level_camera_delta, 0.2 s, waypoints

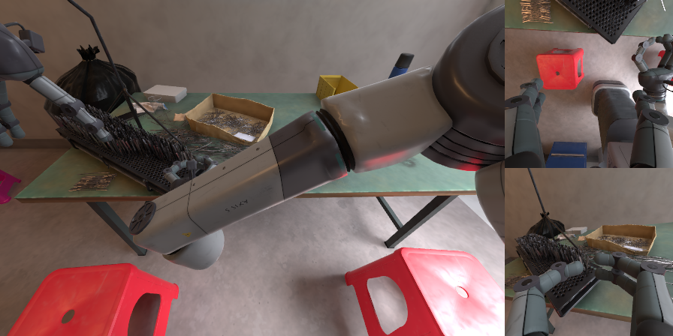R -153 318 365, -27 8 96, 96 9 26, 14, tips 0 -16 130, 12 15 131, -12 15 131. L -322 170 259, 0 100 0, 100 0 4, 126, tips 0 75 145, 12 -74 147, -12 -74 147. Camera 487, 1 68 73, 100 -2 0

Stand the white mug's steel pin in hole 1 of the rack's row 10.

done
